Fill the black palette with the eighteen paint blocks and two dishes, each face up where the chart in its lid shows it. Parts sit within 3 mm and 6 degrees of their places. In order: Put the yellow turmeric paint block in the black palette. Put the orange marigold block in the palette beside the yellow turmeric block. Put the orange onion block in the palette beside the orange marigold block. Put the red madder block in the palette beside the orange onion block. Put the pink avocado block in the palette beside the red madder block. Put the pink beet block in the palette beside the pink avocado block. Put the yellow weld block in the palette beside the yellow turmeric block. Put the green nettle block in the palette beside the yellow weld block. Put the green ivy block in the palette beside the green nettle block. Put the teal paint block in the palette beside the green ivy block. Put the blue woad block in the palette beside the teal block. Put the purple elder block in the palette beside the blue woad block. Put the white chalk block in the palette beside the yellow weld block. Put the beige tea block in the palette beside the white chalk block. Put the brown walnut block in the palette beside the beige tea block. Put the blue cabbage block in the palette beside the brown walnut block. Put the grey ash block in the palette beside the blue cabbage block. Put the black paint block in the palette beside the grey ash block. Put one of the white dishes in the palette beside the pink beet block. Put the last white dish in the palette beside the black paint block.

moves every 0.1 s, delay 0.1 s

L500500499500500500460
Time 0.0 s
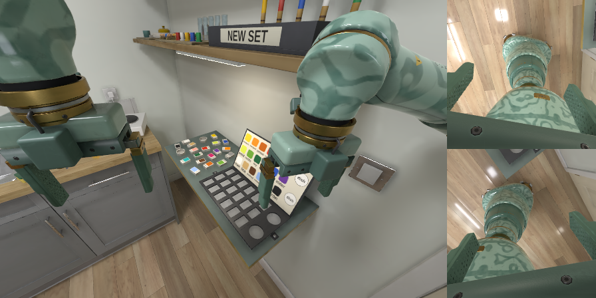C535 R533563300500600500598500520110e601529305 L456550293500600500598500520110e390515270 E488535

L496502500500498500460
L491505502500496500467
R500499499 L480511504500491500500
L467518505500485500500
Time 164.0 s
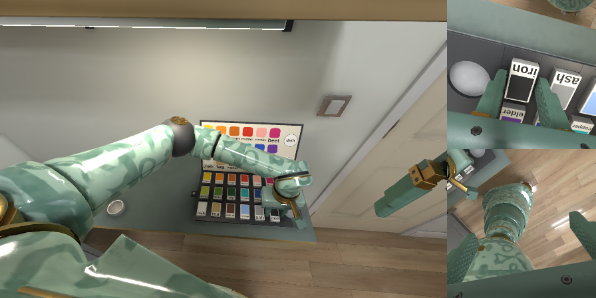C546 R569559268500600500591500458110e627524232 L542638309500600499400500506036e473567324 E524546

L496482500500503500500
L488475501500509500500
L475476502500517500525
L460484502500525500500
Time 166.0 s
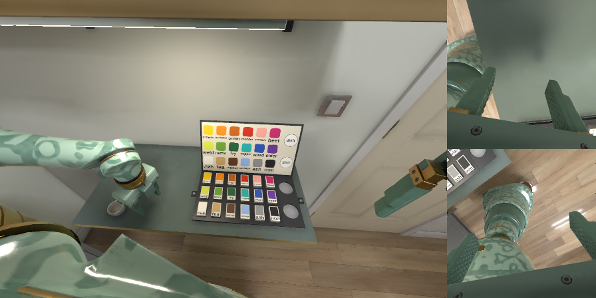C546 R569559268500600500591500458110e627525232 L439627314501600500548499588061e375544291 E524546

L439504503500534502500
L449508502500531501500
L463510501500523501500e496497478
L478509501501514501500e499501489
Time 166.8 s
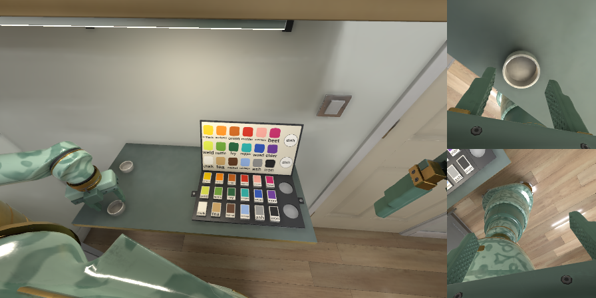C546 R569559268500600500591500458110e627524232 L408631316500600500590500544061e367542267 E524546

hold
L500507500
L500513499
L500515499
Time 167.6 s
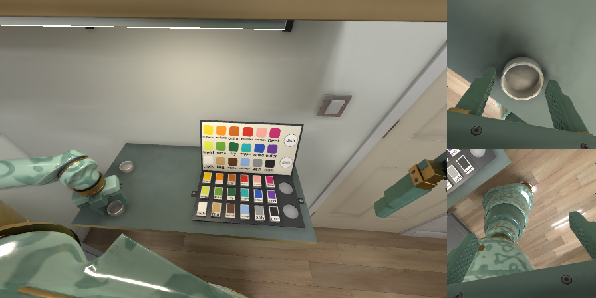C546 R569559268500600500591500458110e627524232 L408638316500600500590500544061e368543271 E524546

hold
hold
L500500500500500500460
L500500500500500500460
L500499500500500500460
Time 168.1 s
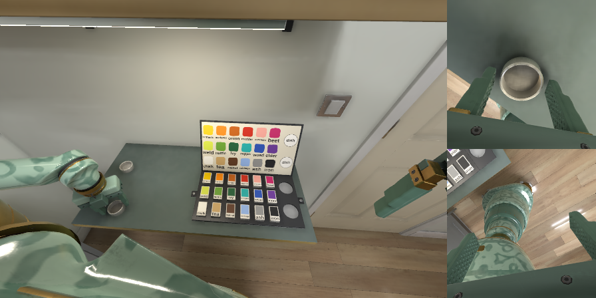C546 R569559268500600500591500458110e627524232 L408638316500600500590500544061e368543271 E524546

L500499499500500500490
L500500499500500500490
L500500500500500500490
hold
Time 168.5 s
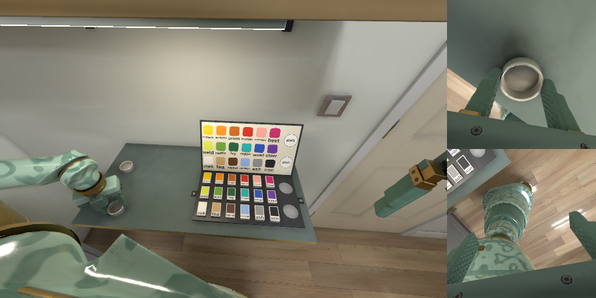C546 R569559268500600500591500458110e627524232 L408638316500600500590500544049e368543271 E524546

hold
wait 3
L500492499
L500485500
L504478500e499500490
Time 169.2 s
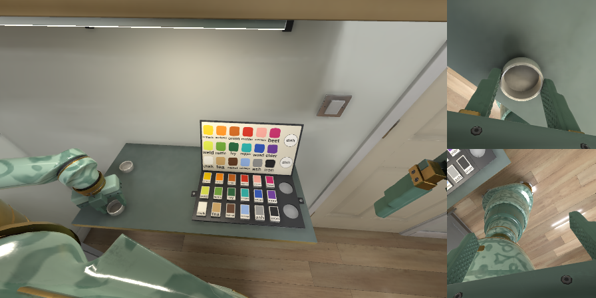C546 R569559268500600500591500458110e627524232 L408636316500600500590500544049e368542270 E524546

L509475501500501501500
L523480503500503500500
L536489504499505500500
L549495507500506500500
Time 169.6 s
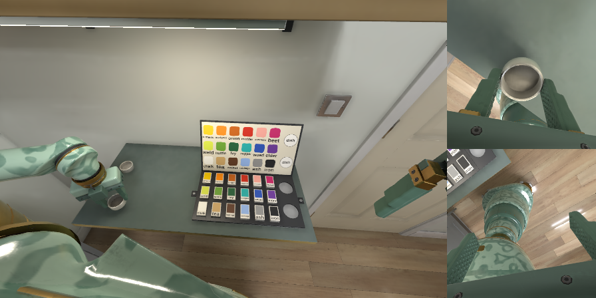C546 R569559268500600500591500458110e627524232 L415628317500600500591500541049e367542270 E524546

L558498508500506499500
L562500508500506499500
L562500507500506499500
L563500508500506499500e543505563
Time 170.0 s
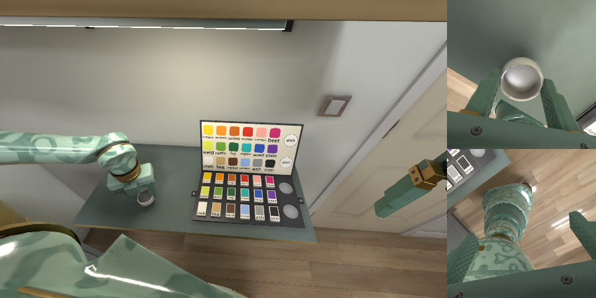C546 R569559268500600500591499458110e627524232 L439627320500600500594500533049e375544292 E524546

L563500508500506499500e551502560
L563500508500506499500e554502553
L562500508500506499500
L563499508500506499500
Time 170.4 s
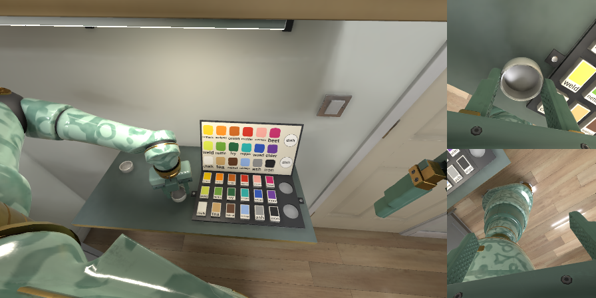C546 R569559268500600500591499458110e626524232 L466627323500600500597500525049e396545317 E524546

L563499508500506499500
L562500509500506499500
L562500509500506499500
L562500509500506499500
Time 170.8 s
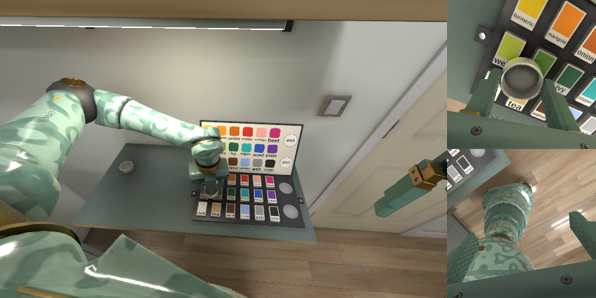C546 R569559268500600500591499458110e626524232 L493627326500600499599500516049e422548331 E524546

L562500509500506499500
L562500510501506499500
L563500510501506499500
L562500510501506499500
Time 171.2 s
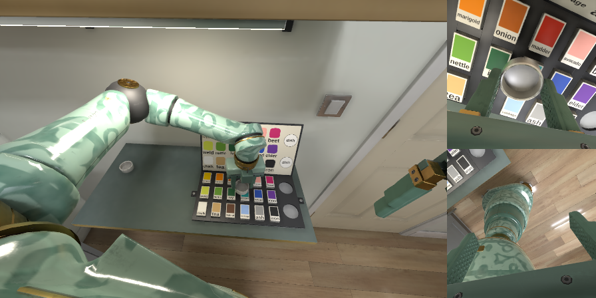C546 R569559268500600500591499458110e626524232 L520627329500600499600500507049e448550334 E524546

L562500510500506499500
L561500510500506499500
L558500510501506499500
L547500508501505499500
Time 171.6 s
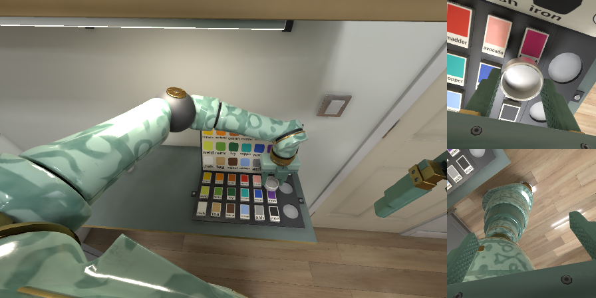C546 R569559268500600500591499458110e626524232 L546627332500600498600500498049e474551328 E524546

L534502507501504499500
L520508506
L508513504501501500500
L501514503
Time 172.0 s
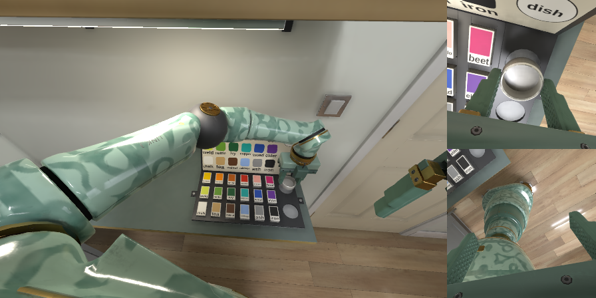C546 R569559268500600500591500458110e626524232 L559629334500600499600500493049e491554318 E524546

L499510502
L499506501
hold
hold
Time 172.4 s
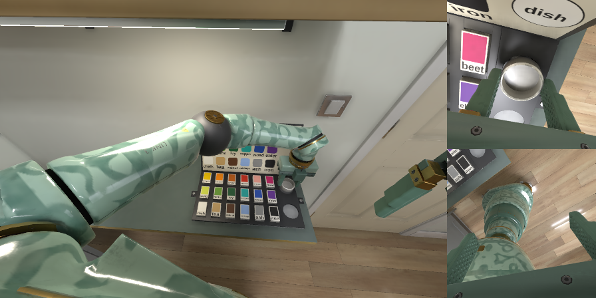C546 R569559268500600500591500458110e626524232 L560633334500600499600500493049e493557316 E524546

hold
hold
hold
L499499500
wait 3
L500501499500500499500
L500503498
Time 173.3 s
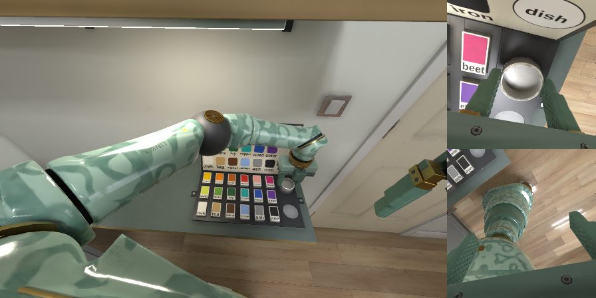C546 R569559268500600500591500458110e626524232 L559633334500600499600500493049e492557316 E524546

L500504498
L500505499
L499505499
L499504499
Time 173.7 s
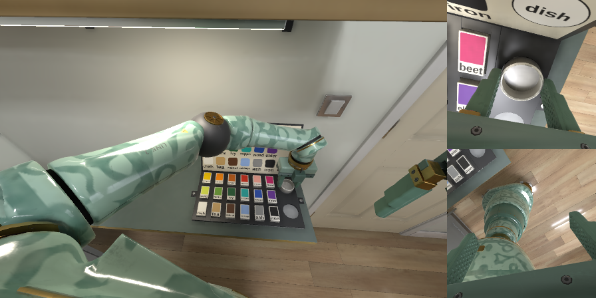C546 R569559268500600500591500458110e627524232 L560635334501600499600499493049e492558316 E524546

L500502500
hold
hold
L500500499500500500510
